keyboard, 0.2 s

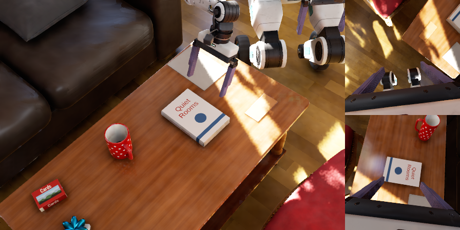R 59 1060 901, -23 94 -26, -74 0 67, 128. L 443 969 1043, 0 100 0, -100 0 -5, 128. Camera 1653, -4 81 59, 100 5 0

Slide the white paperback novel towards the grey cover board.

esc
